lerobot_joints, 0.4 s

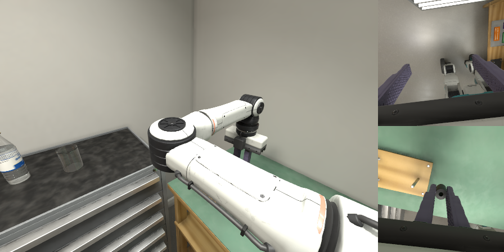R joints 94 -11 88 101 85 92 -5, 374 -499 151, -1 0 -100, -100 -8 1, 21. L joints 125 39 -99 102 -60 98 -117, 409 163 316, 0 0 -100, 0 -100 0, 128. Torso joints 404. Base. Head -40 25. Camera 141 -59 556, 70 -58 -42, -64 -77 0
{"right_j1.pos": 93.9, "right_j2.pos": -11.4, "right_j3.pos": 88.5, "right_j4.pos": 101.5, "right_j5.pos": 85.3, "right_j6.pos": 91.6, "right_j7.pos": -5.0, "right_grip.pos": 16, "left_j1.pos": 125.4, "left_j2.pos": 38.5, "left_j3.pos": -98.6, "left_j4.pos": 101.6, "left_j5.pos": -60.3, "left_j6.pos": 98.0, "left_j7.pos": -116.9, "left_grip.pos": 100, "t1.pos": 403.9, "forward.pos": 0.0, "left.pos": 0.0, "turn_left.pos": 0.0, "pan.pos": -39.9, "tilt.pos": 25.1}

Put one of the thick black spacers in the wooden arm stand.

{"right_j1.pos": 92.5, "right_j2.pos": -13.5, "right_j3.pos": 89.4, "right_j4.pos": 91.0, "right_j5.pos": 87.3, "right_j6.pos": 91.3, "right_j7.pos": 13.2, "right_grip.pos": 0, "left_j1.pos": 125.4, "left_j2.pos": 38.5, "left_j3.pos": -98.6, "left_j4.pos": 101.6, "left_j5.pos": -60.3, "left_j6.pos": 98.0, "left_j7.pos": -116.9, "left_grip.pos": 100, "t1.pos": 403.9, "forward.pos": -0.1, "left.pos": 0.0, "turn_left.pos": 0.0, "pan.pos": -39.8, "tilt.pos": 25.1}
